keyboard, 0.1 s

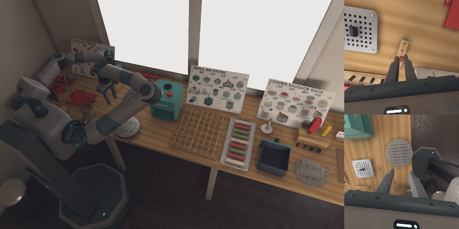R -422 1128 1030, 0 100 0, -55 0 -84, 48. L -508 1371 1447, -1 100 0, -100 -1 4, 16. Base. Camera 1446, -3 78 62, 100 4 0

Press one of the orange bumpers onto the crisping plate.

L> d21 f1 s7 x15
